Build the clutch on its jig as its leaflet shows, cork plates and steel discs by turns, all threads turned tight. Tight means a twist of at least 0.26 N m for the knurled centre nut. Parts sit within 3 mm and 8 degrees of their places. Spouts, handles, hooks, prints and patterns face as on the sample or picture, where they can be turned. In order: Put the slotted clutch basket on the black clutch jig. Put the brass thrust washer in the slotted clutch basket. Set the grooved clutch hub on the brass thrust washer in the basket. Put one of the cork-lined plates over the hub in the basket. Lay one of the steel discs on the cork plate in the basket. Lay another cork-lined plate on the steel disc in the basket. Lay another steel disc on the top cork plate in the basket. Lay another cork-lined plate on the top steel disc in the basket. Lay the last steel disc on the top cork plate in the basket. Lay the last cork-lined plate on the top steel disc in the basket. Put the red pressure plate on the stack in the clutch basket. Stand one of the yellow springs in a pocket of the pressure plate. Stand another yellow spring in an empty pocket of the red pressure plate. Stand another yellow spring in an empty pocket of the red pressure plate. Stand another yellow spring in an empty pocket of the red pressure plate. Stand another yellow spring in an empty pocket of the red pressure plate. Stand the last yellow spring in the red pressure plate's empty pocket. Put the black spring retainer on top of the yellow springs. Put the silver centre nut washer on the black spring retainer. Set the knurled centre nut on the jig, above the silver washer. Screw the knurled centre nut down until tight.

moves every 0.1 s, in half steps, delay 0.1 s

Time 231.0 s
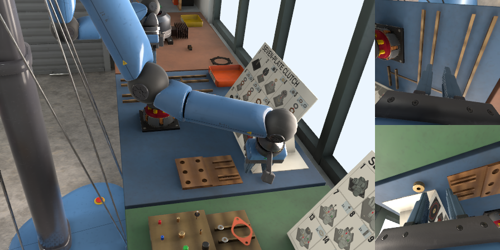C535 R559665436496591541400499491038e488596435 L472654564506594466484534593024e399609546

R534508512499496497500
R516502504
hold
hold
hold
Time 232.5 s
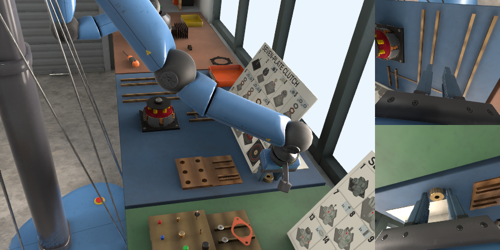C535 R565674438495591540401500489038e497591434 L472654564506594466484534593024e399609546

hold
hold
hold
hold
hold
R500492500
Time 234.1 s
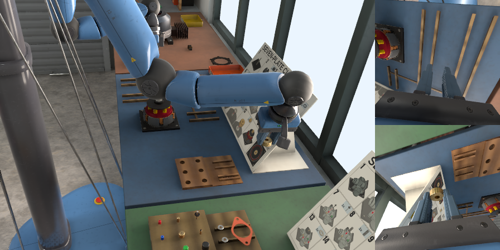C535 R558644444495592540401500489027e485598438 L472654564505594466484534593024e399609546

R423502569
R423504569
R423506567
R422506567
R421506568
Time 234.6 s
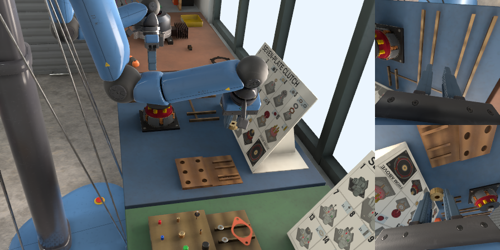C535 R537645463495592540401500489027e464607446 L472654564505594466484534593024e399609546

R423506569
R423506569
R423506567
R422506567
R422506567
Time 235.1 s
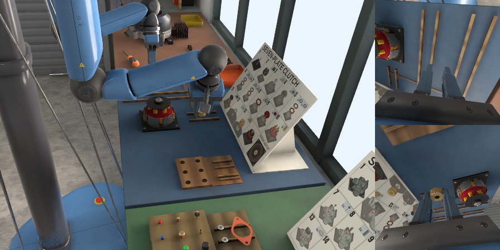C535 R515647482495592540401500489027e442609449 L472654564505594466484534593024e399609546

R423504567
R423504569
R423506569
R427506564
R434506557
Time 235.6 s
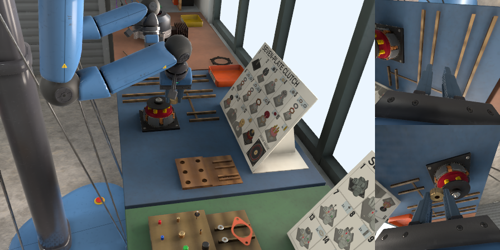C535 R493648500495592540401500489027e427607441 L472654564505594466484534593024e399609546

R450504546
R467502532
R481502518
hold
hold
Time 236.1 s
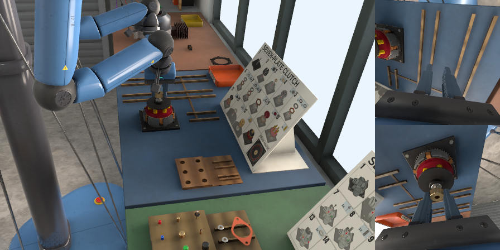C535 R482649509495591540401499489027e426606433 L472654564506594466484534593024e399609546

R502498501
hold
R500502500501500498500
R500506500
R501508498
R501508498
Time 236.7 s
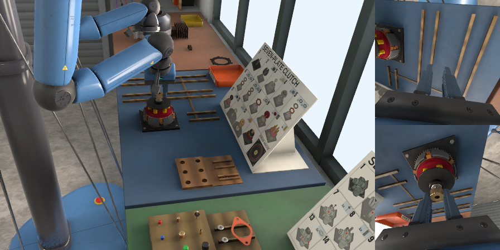C535 R482650509495591541401500489027e425606433 L472654564506594466484534593024e399609546

R501506498
hold
hold
R503502499500512500500
R503502499500524500500
R503502499500532500500
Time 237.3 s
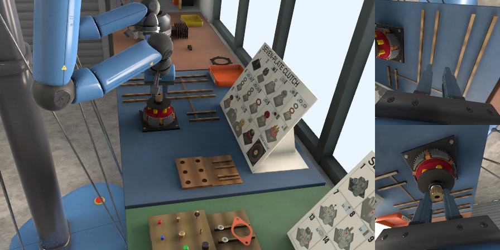C535 R482651509497591541400500492027e425606432 L472654564506594466484534593024e399609546

R503502499500534500500
R503500499500532500500
R503500499500528500500
R503500499500516500500
hold
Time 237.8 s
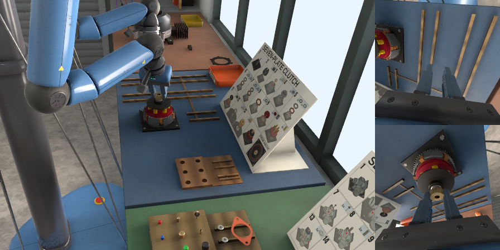C535 R483651509509591540403500522027e424604427 L472654564506594466484534593024e399609546

hold
R501500498500500500510
hold
hold
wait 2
R500500500
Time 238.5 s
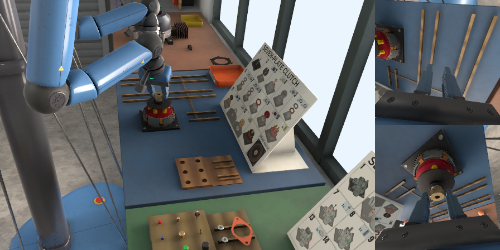C535 R483651509510591540403500523037e424604427 L472654564506594466484534593024e399609546

R500500500498500499500
R500500500491498501500
R498502499483494504500
R499502497474488504500
R500502496467486506500
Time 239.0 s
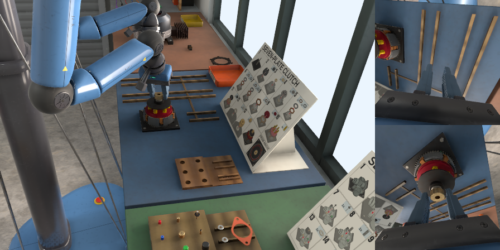C535 R483651509508594534402501521037e426606429 L472654564506594466484534593024e399609546

R500502496465486507500
R500502496467486506500
R499502497472488503500
R499500497479488504500
R499500497488470502500
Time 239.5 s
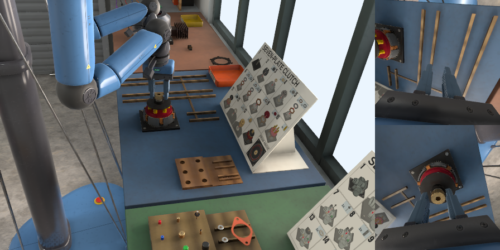C535 R483652508501600503400501507037e439609442 L472654564506594466484534593024e399609546

R501500498496448500500
R498500499500424500500
R500500500502408501500
R500500500500402500500
R500498500500400500500
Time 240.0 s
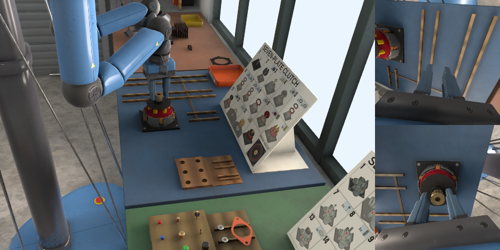C535 R483652507500600500412500453037e439609442 L472654564506594466484534593024e399609546

R499498502500400500500
R500500500500400500500
R500500500500400500500
R500500500500400500500
R500500500501400498500
